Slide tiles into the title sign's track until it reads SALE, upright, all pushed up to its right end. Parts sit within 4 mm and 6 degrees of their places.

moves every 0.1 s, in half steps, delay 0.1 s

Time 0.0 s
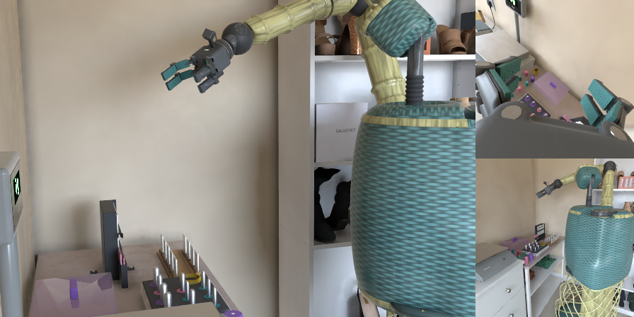C508 R471501616439550439428496569112e604438713

hold
B497500496
B489500487
B478501473
B466501460
R510494501 B457502449
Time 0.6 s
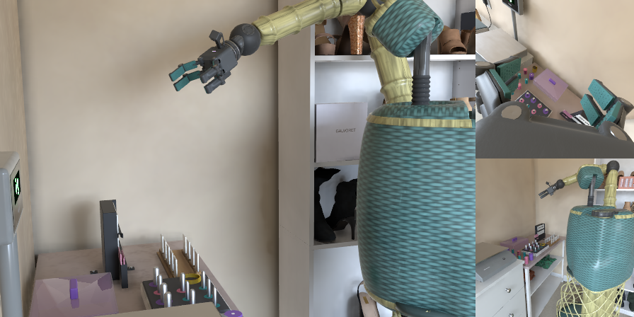C508 R478501623435551443432496573112e613438712

R504498500 B449503439
B443504432
B438504428
R504498498 B436504426
B436504425
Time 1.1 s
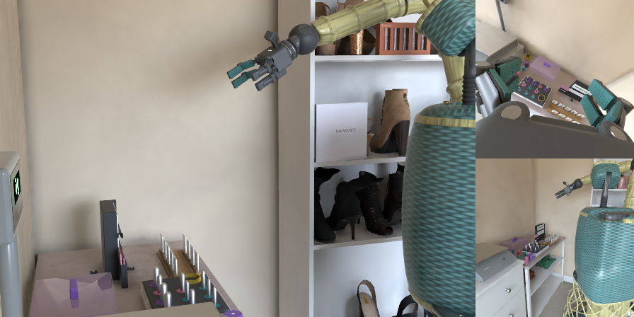C508 R514501647423550460452496587112e664438702

B438504427
B443504433
B450503441
R494502498 B458502452
B467502463
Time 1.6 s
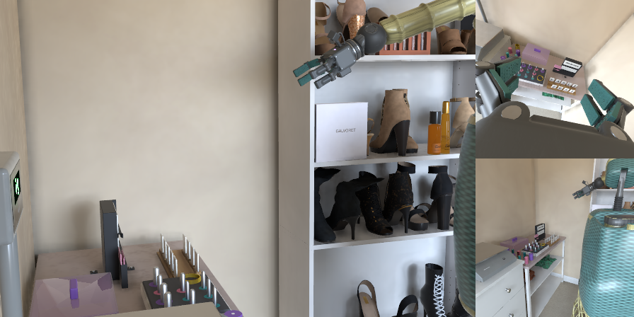C508 R557501661416550480475496597112e717439676

R494502500 B478501475
B489501489
R492504502
hold
hold
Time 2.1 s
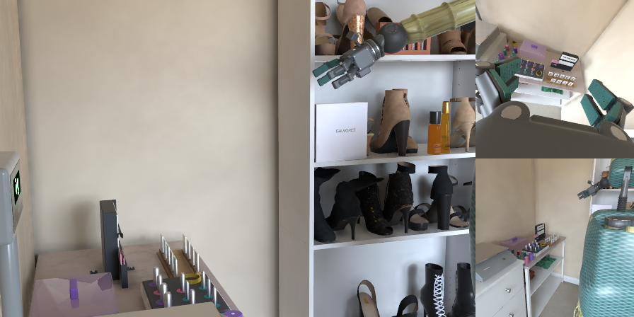C508 R566501662415550486481496598112e731438665

hold
hold
R498500500
hold
hold
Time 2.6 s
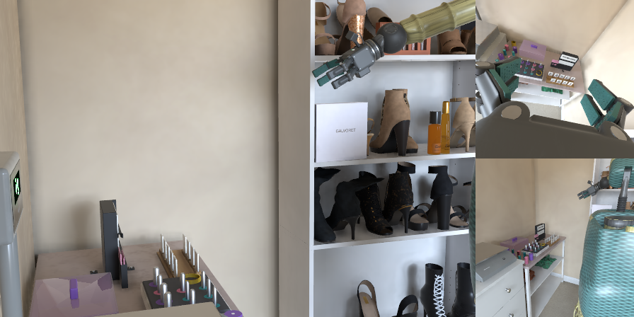C508 R566501662415550486481496598112e731438665

B500500500
B500500503
B500500510
B501500518
B501500527
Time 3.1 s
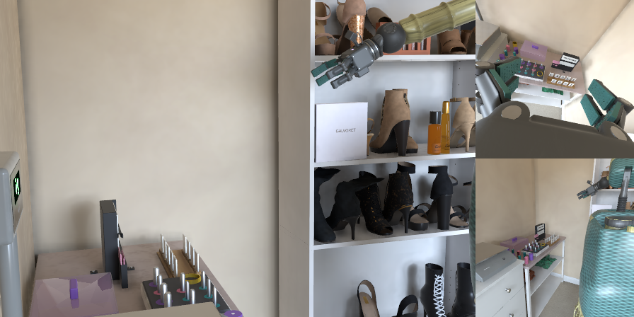C508 R565501660415550484479496598112e730438665

R496502498 B502500534
B502500542
B502500549
B502500556
R498498498 B503500561
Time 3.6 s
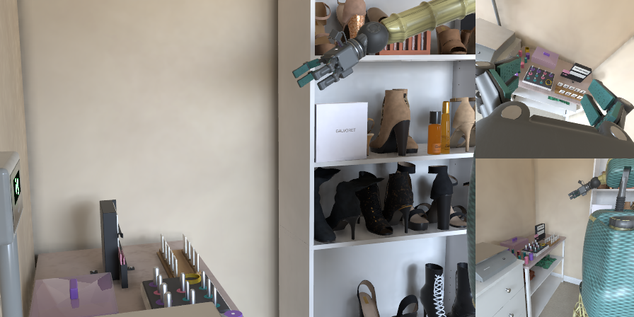C508 R551501641418550471465496593112e715438671

B503500566
R498500498 B503500572
B503500576
B504500579
R500500498 B504500581
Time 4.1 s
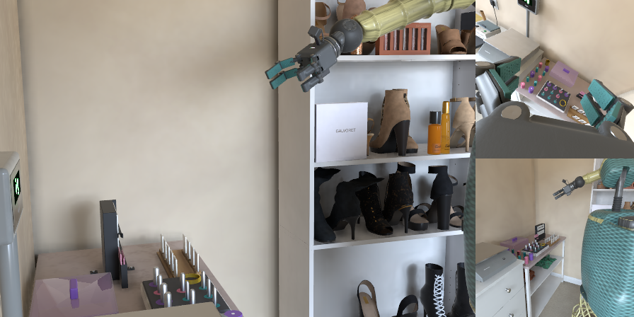C508 R534501603429550451442496581112e685438675

B504500583
B503500584
B503501584
B504501583
B504501581
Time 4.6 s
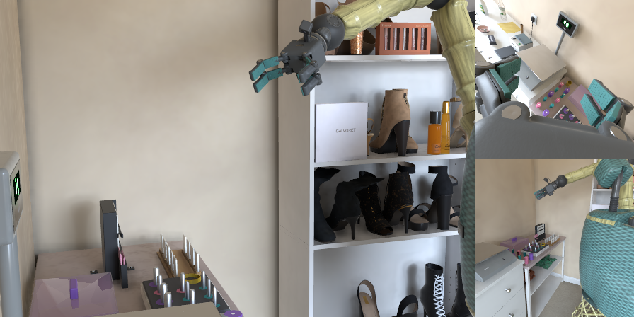C508 R527501556447550432419496559112e649438671

B503501579
B503501575
B503501571
B503501566
B503501560
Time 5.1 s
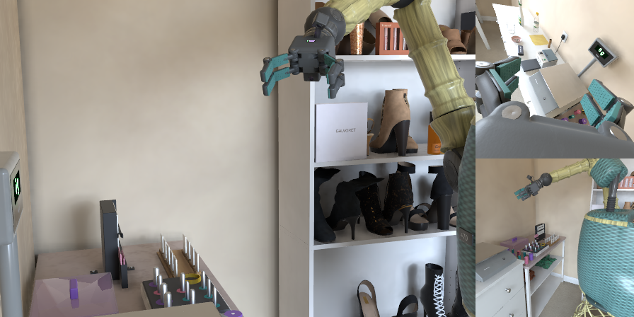C508 R533501516466550420407496537112e619438657

B502501554
B502501547
R502498502 B502501541
R498500502 B501501533
B500501526
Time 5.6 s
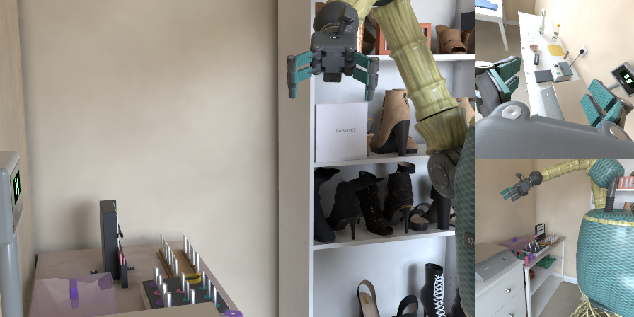C508 R545501487484550415401496517112e601438643

B500501517
R502498502 B500501509
hold
R500500502
hold
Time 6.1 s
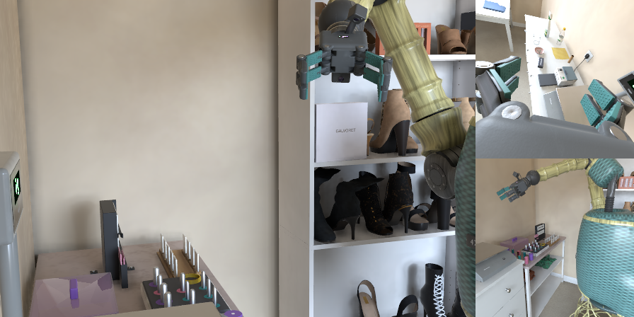C508 R548501481487550414401496512112e596438639

hold
B500500500
R498500500
R486498503496504496500
R466498508492510492500
R439500517489518485500
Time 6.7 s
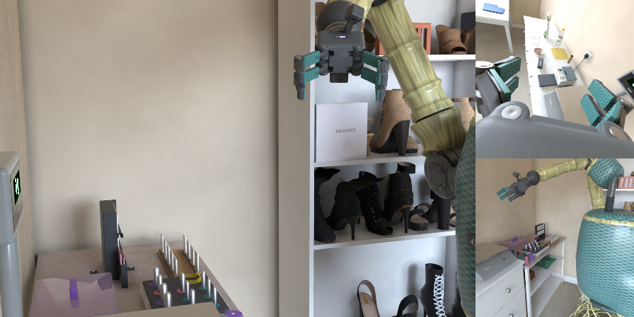C508 R546501482487549414401498514112e596439639

R414504527483526481500
R392510538479532477500
R367522553478540471500
R346536570478548467500
R329558589478556463500
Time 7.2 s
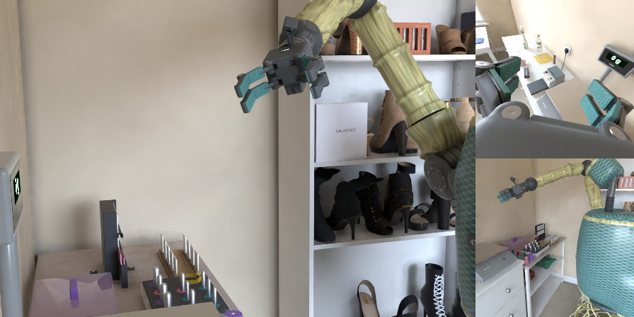C508 R518504492471539413412524540112e585445646

R320582608480562461500e442546533
R317610628484568461500e440550529
R320638648490576459500e445548519
R337658663496580460500e450542505
R360668675504580462500e454532491
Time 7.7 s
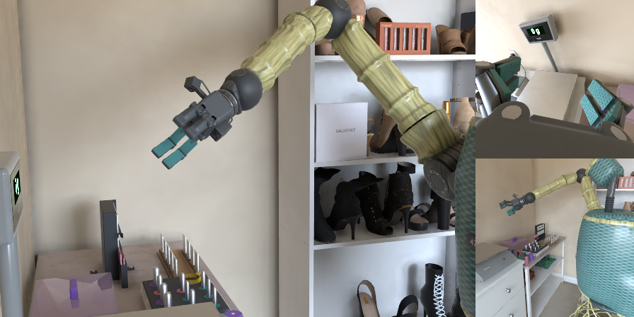C508 R470532525438544436464557574112e570458654

R388674686512580465500e457524476
R415674698520580465500e462518464
R445662701524578465500
R473646701526576467500
R497626696528572471500e468512454
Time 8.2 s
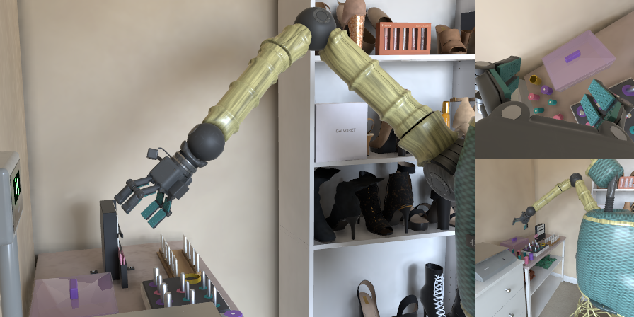C508 R446577577430571493539546580112e559466650

R518606685530566474500e471512452
R533586670528562473500e472512456
R542568649525556475500e474514461
R545550629523548479500e476514463
R546536607521542481500e480512469
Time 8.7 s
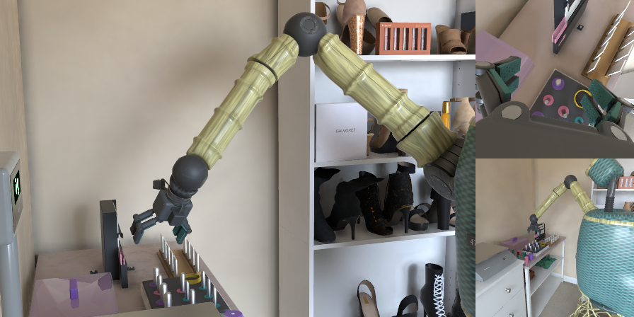C508 R453602623459581543584516551112e551470641

R542524582519534485500e481512473
R535516560515526489500e485510477
R526510541510518493500e491506483
R515502523506510494500e495504488
R506498508e496502494
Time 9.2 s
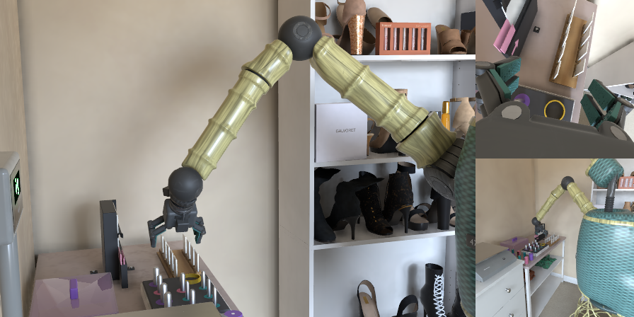C508 R462608641481578560596501530112e547472636

R502498500502502500500e498500496
hold
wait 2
R500498498
R500496498
R500496496
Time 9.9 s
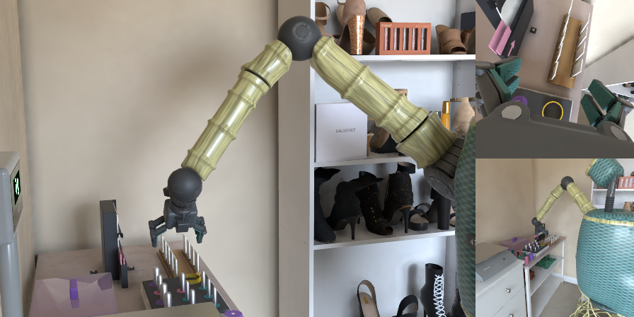C508 R462608641482577561596500528112e547473635

hold
hold
hold
R499510510500500500460
R499522520500500500460
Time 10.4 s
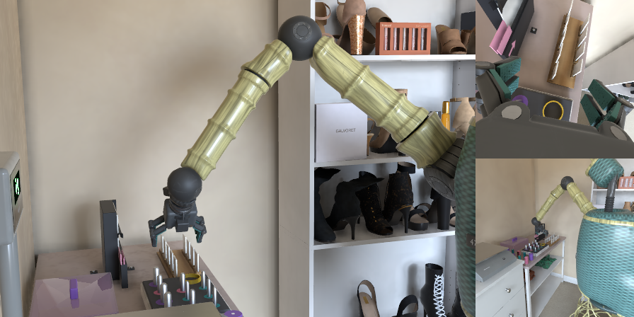C508 R462607641482577561596500528112e547472634

R499530526500500500460
R498532528500500500460
R498532528500500500460
R498534528500500500465
R496538528
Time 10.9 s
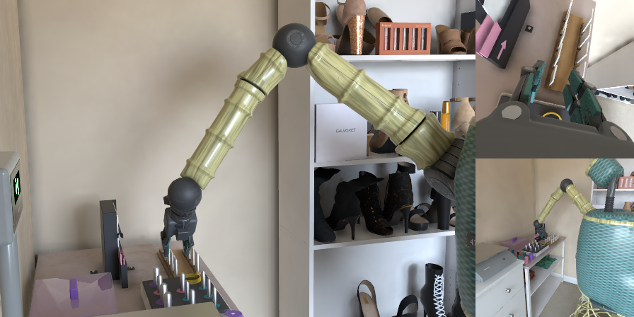C508 R461616648482577561596500528034e544477637

R495542524
R495536518
R497528514
R498514508
R500504502
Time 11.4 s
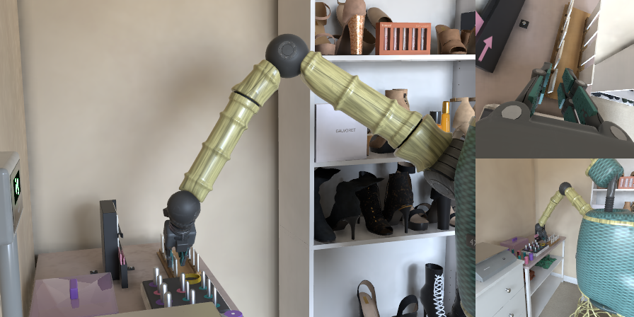C508 R460625654482577561596500528023e539483639

hold
R502498500500500500477
hold
hold
hold
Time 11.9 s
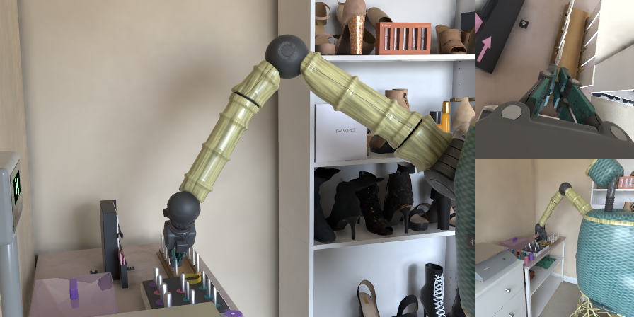C508 R460625654482577561596500528003e539484639

hold
hold
R502482498
R500462498
R500436498
R498420500
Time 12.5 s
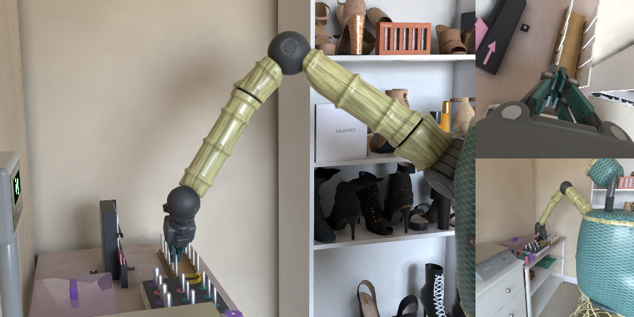C508 R460620654482577561596500528003e541482640

R482412497
R462418494
R436442490
R417466487
R407488487
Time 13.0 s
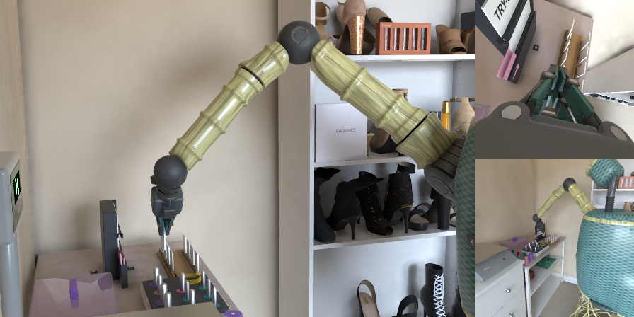C508 R450601653483578561596500528003e547475643

R405496485
R411498485
R421498486
R441498489
R458500492
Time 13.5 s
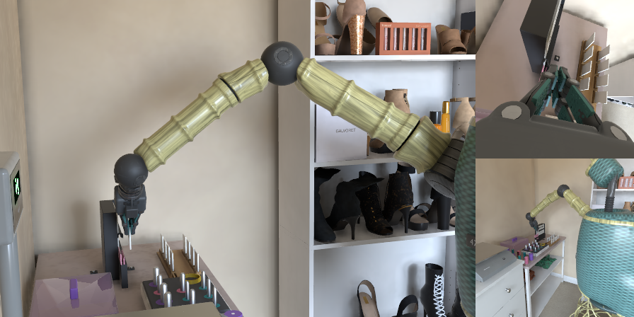C508 R427600649483577561596499528003e536488637

R480500495500500502500
hold
hold
hold
hold
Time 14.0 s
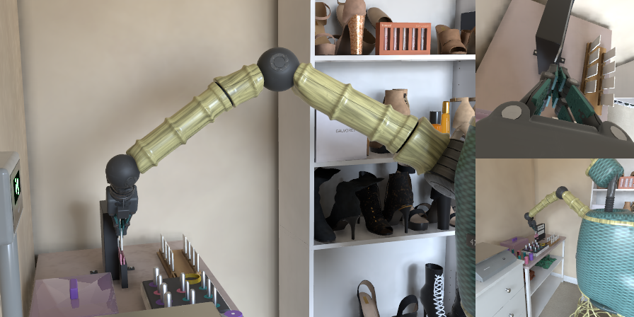C508 R423600649482577561596500528003e533492635

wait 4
R502510502500498500500
R502520502
R500528502500498500500
R500528500
R502528500e493510490
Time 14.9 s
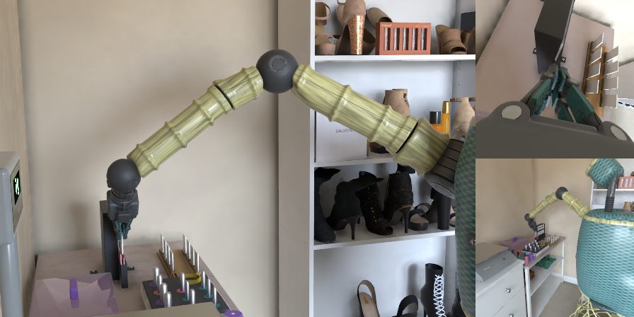C508 R423604649482577561596500529003e532494636

R502526500e493510490
R500520506
R497512512
R499504512
hold
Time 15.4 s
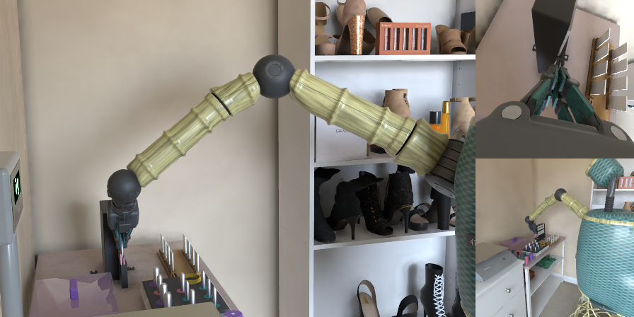C508 R422610650482577561596500529003e530497635

hold
R500498498500500500500
hold
hold
hold
R502498500500500500516
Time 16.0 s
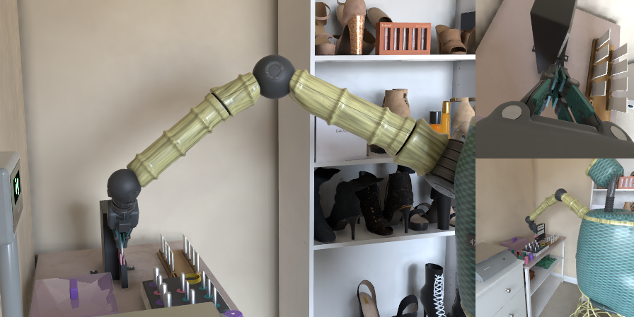C508 R422610651481578560596500529003e530497635

hold
hold
hold
R500498498500500500508
R502488492
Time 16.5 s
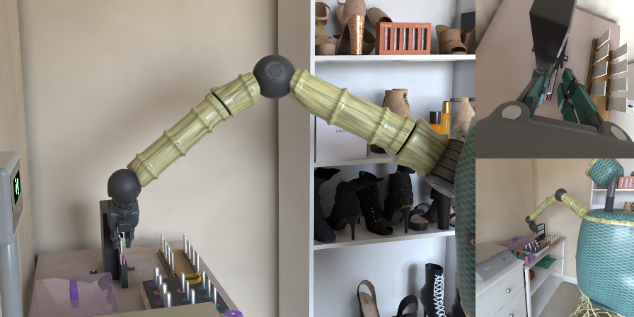C508 R422610651481578560596500529022e530497635

R507476484502500500500
R525460479
R545454482
R562464507
R574488536
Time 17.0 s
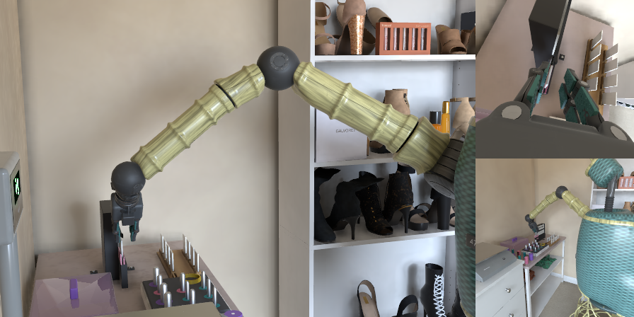C508 R427603648481577561596500529030e534490635

R569510562
R552520577
R535526586502502500500
R525530590504502500500
R521530589e504510532
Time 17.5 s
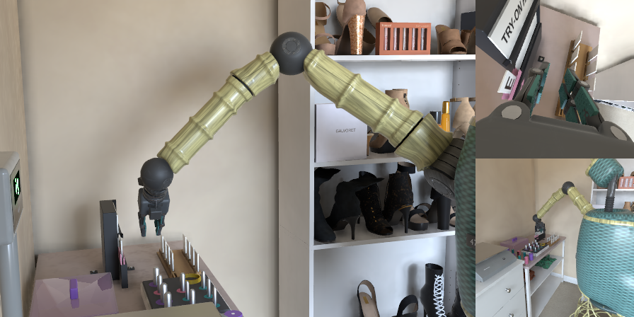C508 R442604661481577561596501529030e543482647

R521530591504500500500e504512534
R519528587e504514536
R518526579
R515520563502502500500
R512514543
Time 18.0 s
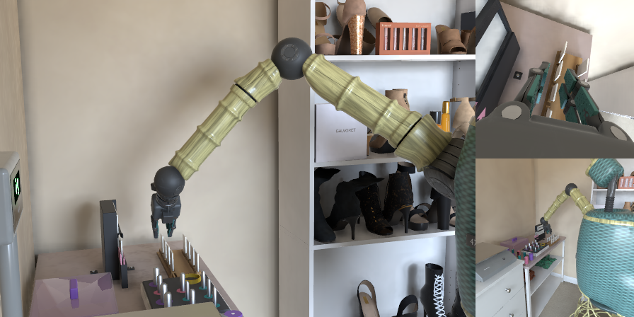C508 R447613687481575563596500529030e544485657

R505506520
hold
hold
R502498498
hold
hold
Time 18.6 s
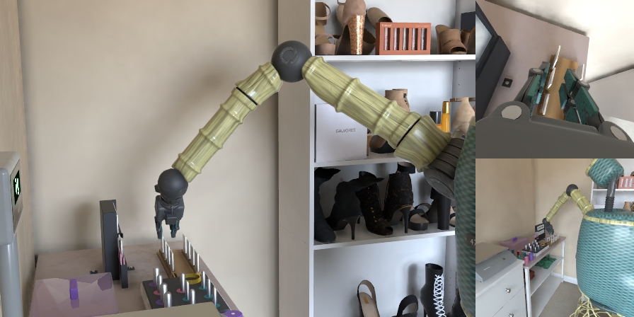C508 R449615694482575564596500528030e544487659

R502496498
hold
hold
hold
R498512504502500500494
R495524512
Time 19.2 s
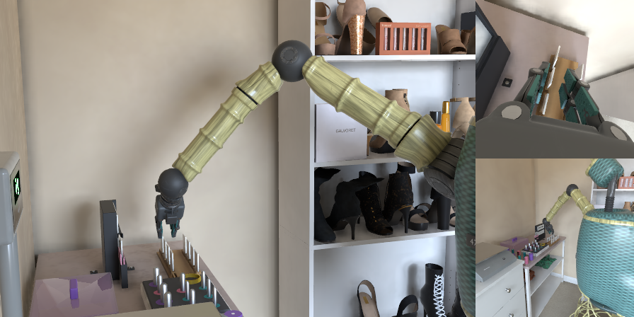C508 R449615694482575564596500528030e545487659

R495536516
R495538518
R497534518
R495524512
R498512506
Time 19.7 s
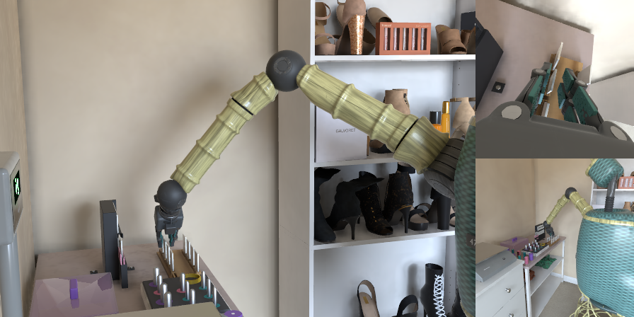C508 R447624698482574564596499528024e541493660

hold
hold
R502496498500500502476
hold
hold
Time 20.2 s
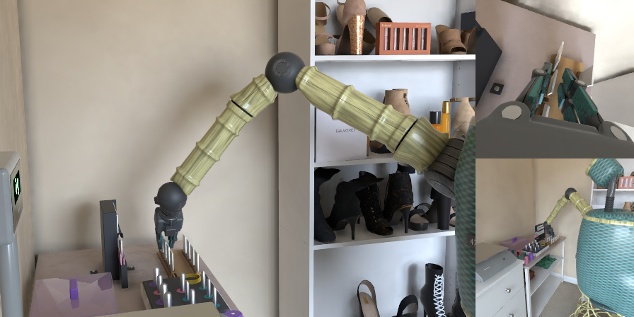C508 R447625699481574564596500528016e540494660

hold
hold
hold
R500480498
R500458498
R500430492
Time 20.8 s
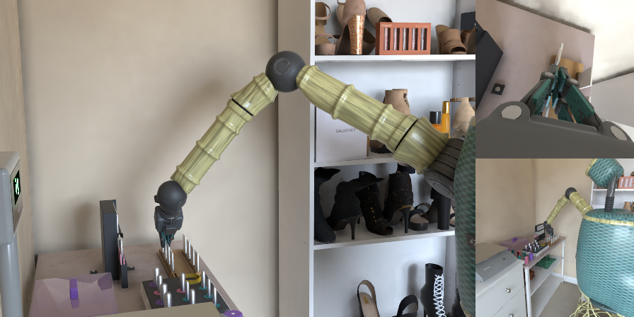C508 R447623699481574564596500528003e541494660

R501414486
R496412466
R489424443500500498500
R484446421e500472456
R481468407
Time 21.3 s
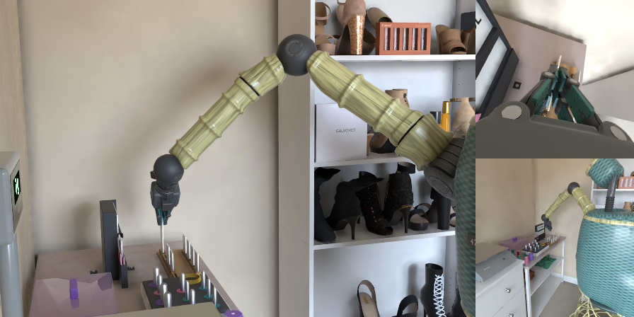C508 R445603690481575564596500528003e548483660

R481486401500500500500
R482494399
R482498397500498500500
R480498399
R478498399
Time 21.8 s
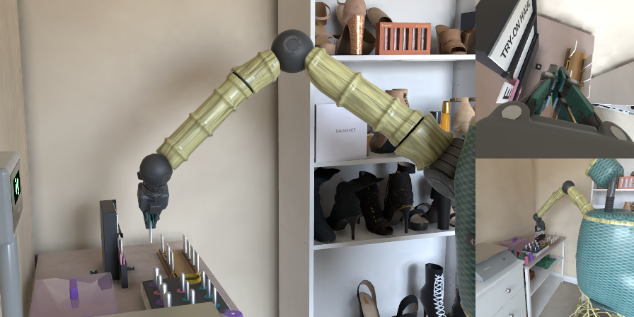C508 R440600663481574564596500529003e543480645

R475498402
R461498416
R446498435
R448500461
R461500482
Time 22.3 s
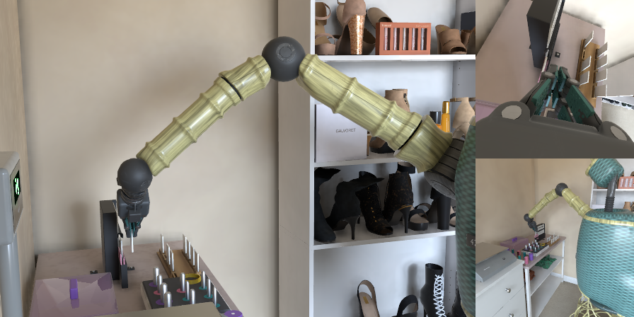C508 R430600641481574564596499529003e536486630

R480498495
hold
hold
hold
hold
hold
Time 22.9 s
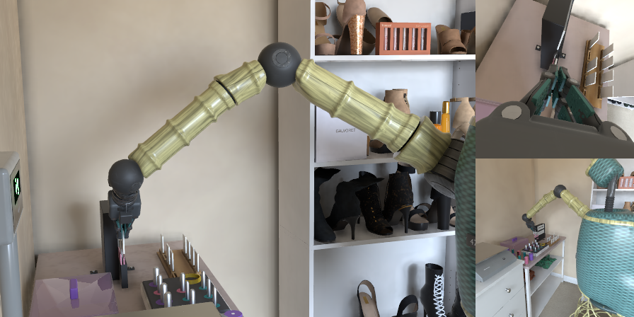C508 R426600640481574564596500529003e533489628

hold
R500498500
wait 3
R500508500
R500520500
R500528500500502500500
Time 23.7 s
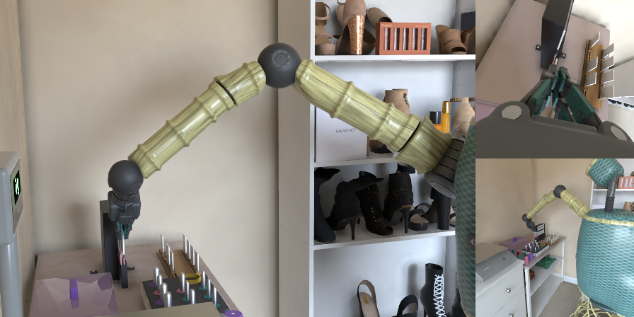C508 R425601640481574564596500529003e533490628

R500528500e491514489
R500528498
R500526498
R500520506
R497512514
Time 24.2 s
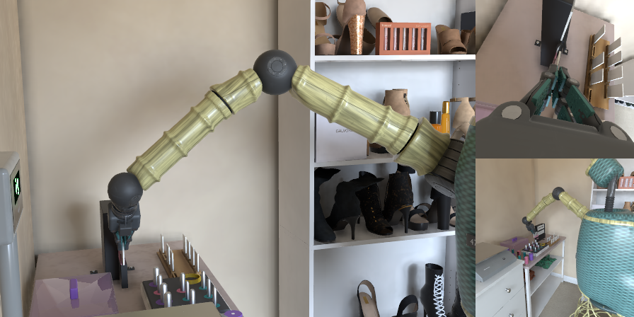C508 R425609640481574564596500528003e530494626

R495504520
R495500524
R492498528
R492498530500500500500
R492498530
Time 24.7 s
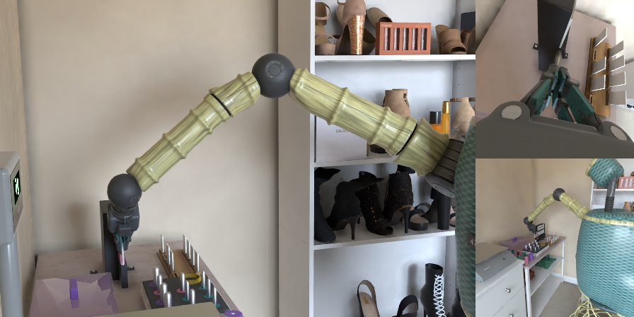C508 R423610647481574564596500528003e529496629

R495498526
R497498514
R500498504
hold
hold
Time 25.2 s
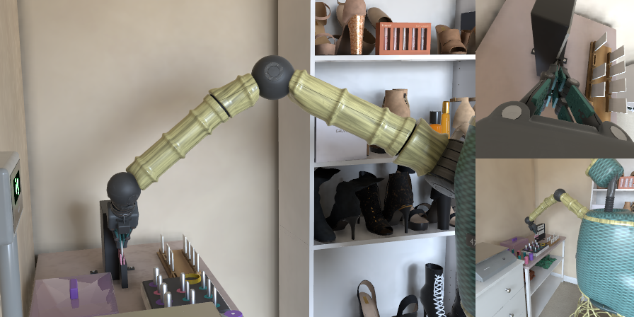C508 R422610651481575564596500528003e529497632

R502498498500500500516
hold
hold
hold
R502490494500500500508
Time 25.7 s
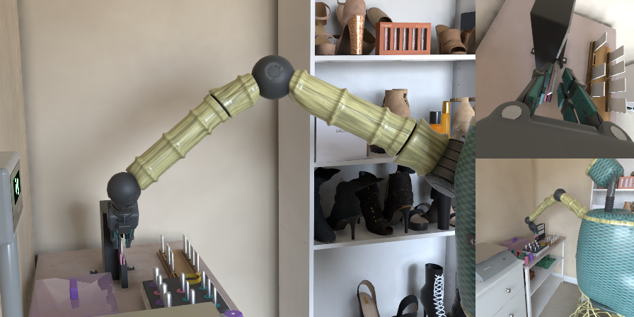C508 R422610651481575564596500528022e529497632

R505476482
R521462477
R545454482
R568464504
R582486533e545442527
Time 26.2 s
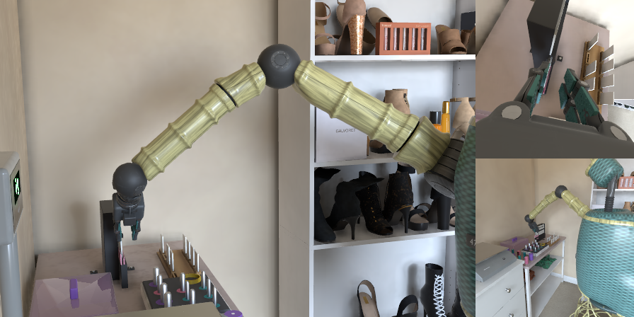C508 R428602648481575564596500528030e533490632

R583508557
R576520570
R568524578
R564528582498502498500
R560528581
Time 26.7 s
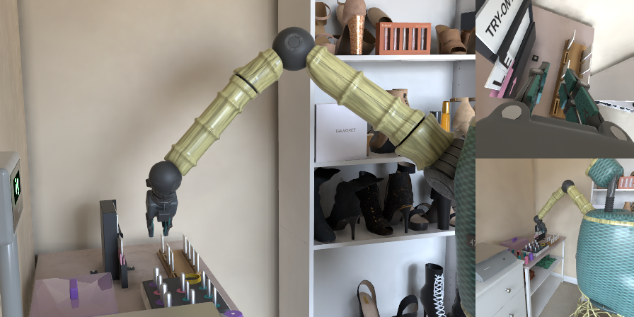C508 R447605662481575564596500528030e544479642

R560528581498500500500
R558528579498500500500
R556526577
R547522565500500498500
R536516546
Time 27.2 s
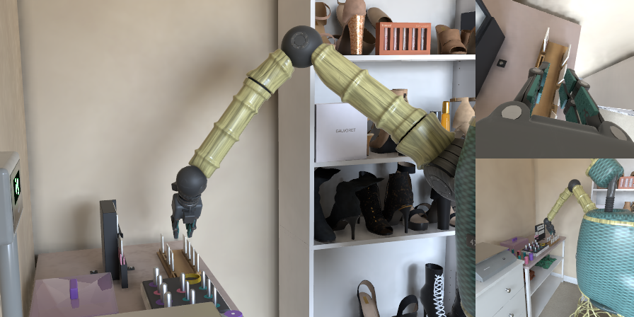C508 R464613686481576562596500528030e551477657

R521506525
R510502509
hold
hold
hold
